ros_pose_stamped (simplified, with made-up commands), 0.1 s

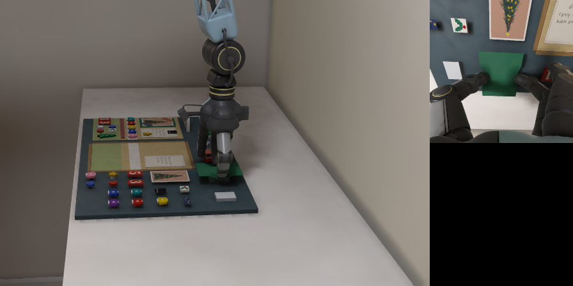R 701 1 894, 0 1 -100, 12 99 1, 54, tips 0 -40 167, 30 102 173, 0 37 171, -30 102 173. Camera 249 -1532 1542, 26 90 -34, 96 -27 3
pose: {position: {x: 0.7012, y: 0.0006, z: 0.8944}, orientation: {x: -0.062, y: -0.998, z: -0.004, w: 0.002}}
gripper: {position: 0.0539}
thumb: {thumb_x: 0.0000, thumb_y: -0.0400, thumb_z: 0.1675}
index: {index_x: 0.0303, index_y: 0.1023, index_z: 0.1725}
middle: {middle_x: 0.0000, middle_y: 0.0372, middle_z: 0.1710}
ring: {ring_x: -0.0303, ring_y: 0.1021, ring_z: 0.1726}

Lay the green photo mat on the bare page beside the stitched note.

pose: {position: {x: 0.7013, y: 0.0007, z: 0.8972}, orientation: {x: -0.062, y: -0.998, z: -0.004, w: 0.003}}
gripper: {position: 0.0503}
thumb: {thumb_x: 0.0000, thumb_y: -0.0385, thumb_z: 0.1674}
index: {index_x: 0.0303, index_y: 0.1003, index_z: 0.1735}
middle: {middle_x: 0.0000, middle_y: 0.0349, middle_z: 0.1705}
ring: {ring_x: -0.0303, ring_y: 0.1001, ring_z: 0.1736}
